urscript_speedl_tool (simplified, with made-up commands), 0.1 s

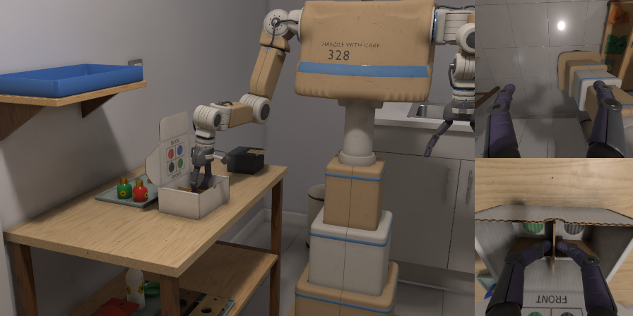R -115 520 1469, -12 99 6, -46 0 -89, 7, tips 0 -12 146, 0 11 146. L 588 357 1300, 0 100 0, -93 0 37, 126, tips 0 75 146, 0 -74 147. Base. Camera 574, 0 27 96, 100 0 0

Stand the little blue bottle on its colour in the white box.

right: speedl(in_tool([0.000, 0.000, 0.000, 0.00, 0.00, 0.00]), a=5)
right: rq_move(231)
right: set_thumb([0.000, 0.000, 0.000])
right: set_index([0.000, 0.000, 0.000])
left: speedl(in_tool([0.000, 0.000, 0.000, 0.00, 0.00, 0.00]), a=5)
left: rq_move(0)
left: set_thumb([0.000, 0.000, 0.000])
left: set_index([0.000, 0.000, 0.000])
set_base([0.000, 0.000, 0.00])
